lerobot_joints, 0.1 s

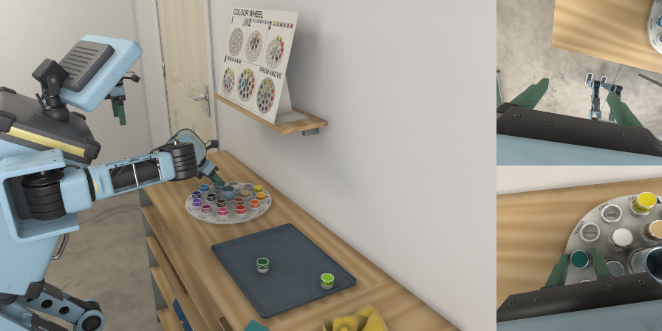R joints 121 -3 -104 73 -122 65 77, 626 103 36, 58 12 -80, 20 -98 1, 42. L joints 155 74 -89 124 -61 112 -124, 348 346 264, 0 0 -100, 0 -100 0, 110. Torso joints 364. Base. Camera 100 -1290 717, 39 83 -39, 90 -44 -4
{"right_j1.pos": 120.7, "right_j2.pos": -3.2, "right_j3.pos": -103.8, "right_j4.pos": 73.3, "right_j5.pos": -121.9, "right_j6.pos": 64.5, "right_j7.pos": 76.6, "right_grip.pos": 38, "left_j1.pos": 154.5, "left_j2.pos": 74.1, "left_j3.pos": -88.8, "left_j4.pos": 124.4, "left_j5.pos": -61.4, "left_j6.pos": 112.0, "left_j7.pos": -123.9, "left_grip.pos": 100, "t1.pos": 364.1, "forward.pos": 0.0, "left.pos": 0.0, "turn_left.pos": 0.0}

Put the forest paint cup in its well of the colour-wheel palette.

{"right_j1.pos": 121.9, "right_j2.pos": -2.7, "right_j3.pos": -102.9, "right_j4.pos": 74.3, "right_j5.pos": -120.9, "right_j6.pos": 65.6, "right_j7.pos": 76.2, "right_grip.pos": 38, "left_j1.pos": 154.6, "left_j2.pos": 74.1, "left_j3.pos": -88.8, "left_j4.pos": 124.4, "left_j5.pos": -61.3, "left_j6.pos": 112.0, "left_j7.pos": -123.8, "left_grip.pos": 100, "t1.pos": 364.1, "forward.pos": 0.0, "left.pos": 0.0, "turn_left.pos": 0.0}
